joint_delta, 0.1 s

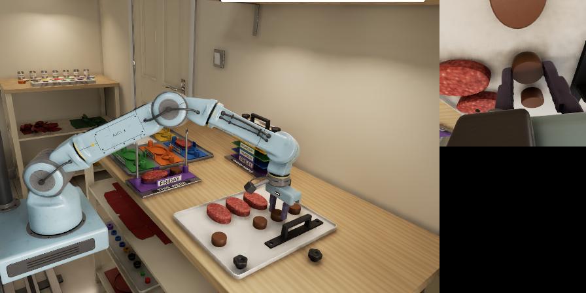R joints 30 55 -18 58 -8 82 -70, 582 -411 28, -1 0 -100, 0 -100 0, 37. Torso joints 469. Base. Camera -85 -985 546, 57 74 -36, 80 -60 6

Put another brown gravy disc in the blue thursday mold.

R500497500497497507498492
